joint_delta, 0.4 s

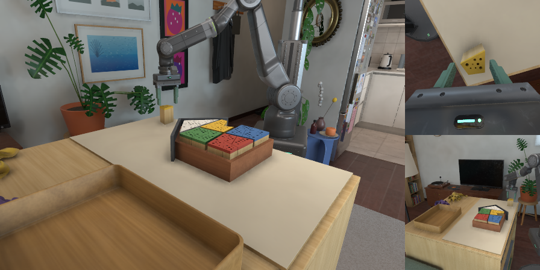R joints 59 35 80 1 66 -113, 269 -472 107, 1 1 -100, 81 -59 0, 69. Torso joints 433. Base. Camera 1226 74 354, -87 -34 -35, -37 93 2

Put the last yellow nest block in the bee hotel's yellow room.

R501504502492491511500 B500500500
